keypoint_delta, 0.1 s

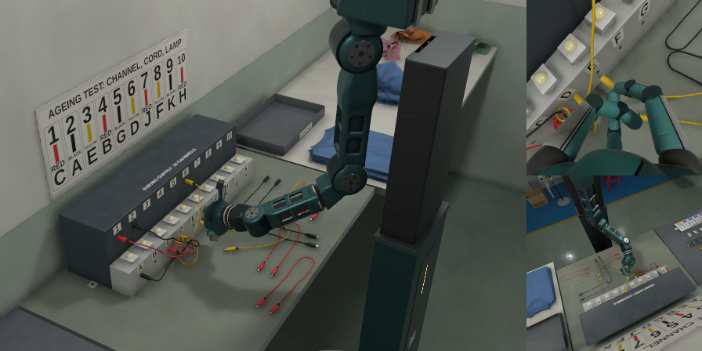R -126 1159 1556, -33 71 62, 85 51 -13, 13, tips 0 29 104, 7 4 149, -6 4 149. Base. Camera 2009, 1 53 84, 100 -3 0

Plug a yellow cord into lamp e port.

R485496505523516496517507494t500500501i489494493m512493492
